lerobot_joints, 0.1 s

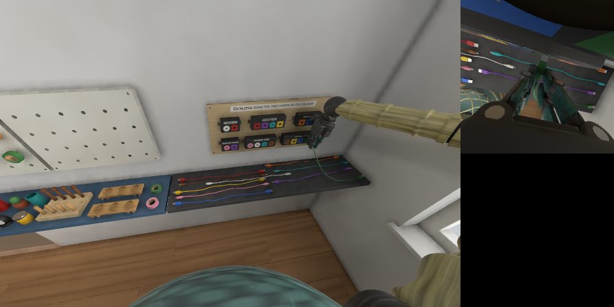R joints 127 69 47 98 -83 -71 23, 746 -544 930, 18 0 -98, 2 -100 0, 14. Torso joints 576. Base. Camera 134 -12 1433, 76 -10 -65, -13 -99 0
{"j1.pos": 127.0, "j2.pos": 68.8, "j3.pos": 46.7, "j4.pos": 97.9, "j5.pos": -82.8, "j6.pos": -71.0, "j7.pos": 23.2, "grip.pos": 13, "t1.pos": 575.5, "forward.pos": 0.0, "left.pos": 0.0, "turn_left.pos": 0.0}

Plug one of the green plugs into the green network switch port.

{"j1.pos": 127.4, "j2.pos": 68.6, "j3.pos": 46.8, "j4.pos": 97.7, "j5.pos": -82.7, "j6.pos": -71.0, "j7.pos": 23.3, "grip.pos": 0, "t1.pos": 575.6, "forward.pos": 0.0, "left.pos": 0.0, "turn_left.pos": 0.0}
